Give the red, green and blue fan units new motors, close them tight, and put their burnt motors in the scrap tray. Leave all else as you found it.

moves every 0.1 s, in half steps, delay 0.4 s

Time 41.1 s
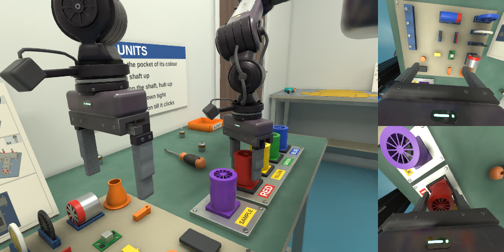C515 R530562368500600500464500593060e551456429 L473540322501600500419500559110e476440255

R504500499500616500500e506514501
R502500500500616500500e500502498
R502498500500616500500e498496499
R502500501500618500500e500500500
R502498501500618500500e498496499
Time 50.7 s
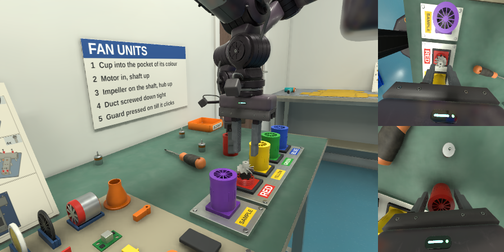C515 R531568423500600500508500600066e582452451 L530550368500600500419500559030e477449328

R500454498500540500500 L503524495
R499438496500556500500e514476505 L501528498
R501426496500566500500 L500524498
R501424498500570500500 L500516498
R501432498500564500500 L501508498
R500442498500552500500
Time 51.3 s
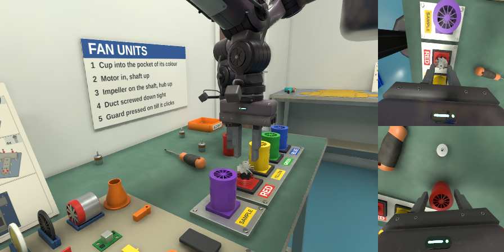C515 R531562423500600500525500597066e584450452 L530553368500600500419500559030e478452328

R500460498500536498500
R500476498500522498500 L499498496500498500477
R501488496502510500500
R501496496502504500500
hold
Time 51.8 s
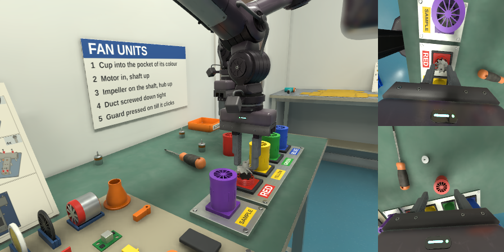C515 R531544422500600499575501566066e591444454 L530557368500600500419500559030e478454329

hold
hold
hold
hold
L500488498
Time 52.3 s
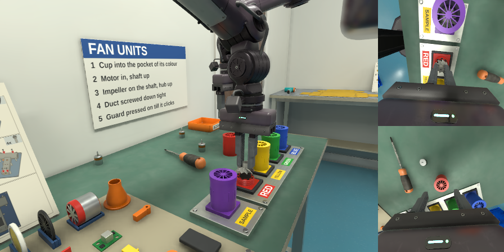C515 R531540422500600500582500557066e591443454 L530557368500600500419500558014e478454329

L500474498
L501460498
R499498496500500500476 L501446498
R498496490495506497500e494500499 L498430499502500500500e490454486
R494496483488516493500e487500499 L496420499505500497500
R487494470479530489500 L487434505512500491500
R480492460472542486500 L476458510519500485500
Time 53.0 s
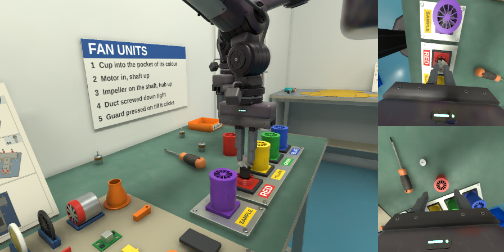C515 R531541422500600500582500558066e591443454 L530552368500600500419500558014e477451328

R474490453466548488500 L464482515526500479500
R472490451463550490500 L457496519531500476500
R472490451461550493500 L456500521535500475500
R470488452460550497500 L458500520537500475500
R468486454461550501500 L457498519535500475500
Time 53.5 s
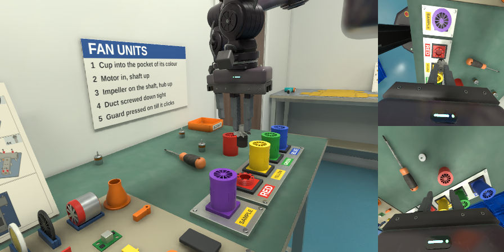C515 R528539417506598484592500539042e588445453 L527535369506599509419500558014e472442316

R467486457460550505500 L455498519535500475500
R465486457461550509500 L456498521535500475500
R465488459464550513500 L455498519535500475500
R467488465466546514500 L459496516534498478500e512520462
R472488470471540515500e548528495 L464496513528498481500
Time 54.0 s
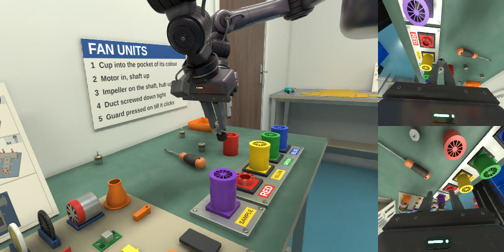C515 R519537404495585448600500491042e593454454 L515535375529587539419501558014e467450283

R480490478480528513500 L476496510520500487500
R488494486490518509500 L487496505513500493500
R494496493495508505500 L494498501505500497500
R499498496499502502500
hold
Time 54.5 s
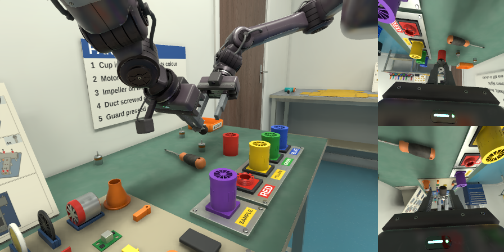C515 R510533393460562433586500449042e609465454 L503534380545563563418500558014e471456267

hold
hold
hold
R504500499
hold
hold
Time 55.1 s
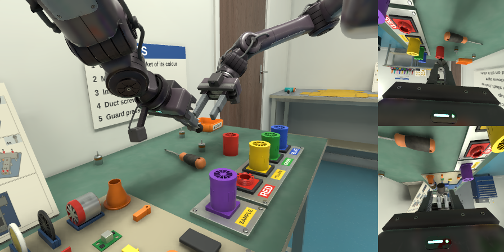C515 R508533392452557433581500442042e612466453 L500534381548557567419500558014e471457267

hold
R496506491
R490512482
R486518475
R483520473
R486518475
R489512480
R495506489
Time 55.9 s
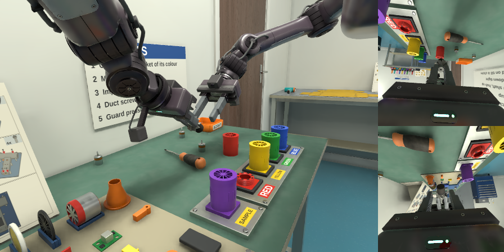C515 R507534390452557433581500442042e610467453 L501534381548557567419500558014e471457267

hold
hold
R502498500500500500471
hold
hold
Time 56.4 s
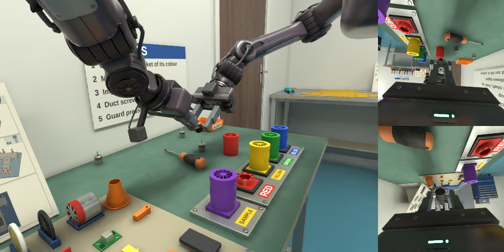C515 R503539384452557433581500442042e605471452 L500534381548557567419500558014e471457267

hold
hold
hold
hold
hold
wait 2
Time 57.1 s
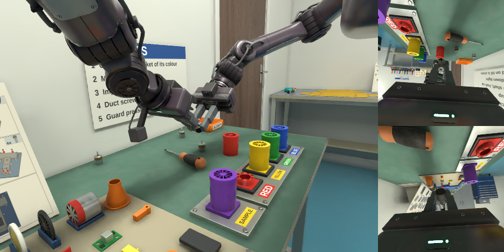C515 R503539385452557433581500442023e605471452 L501534381548557567419500558014e471457267

R504500501 L497494495
R505502503 L493490489
R508506506 L490486486
R511510512 L488484482
R512512514 L485482481
R512512514 L487482479
R506504507 L491484481
R505504505 L492486485
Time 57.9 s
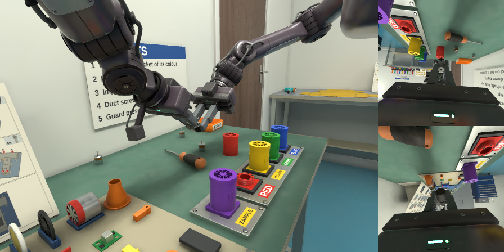C515 R503538384452556432582500442023e605471452 L500532380548557567419500558014e472457265

R506502507502500500500 L492490483498500500500
R507500513505500497500 L489494480497500503500
R509498529514500490500 L486500466488500509500
R511498545523502484500 L482510449479500515500
R515494564528506479500 L476518434472500519500
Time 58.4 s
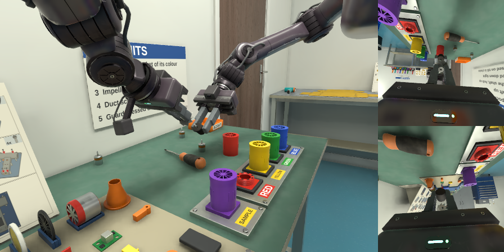C515 R505541387452557433581500442023e606471452 L496529375548558567419500558014e473454260

R518494582529514477500e492462510 L470522425466500522500
R514496600522532480500e516468508 L469520421465500525500
R510498611513546487500e534480504 L468520419465502527500
R511498617508552492500e539486501 L468520419463502527500
R512500618506554492500e535488500 L466518418463500525500
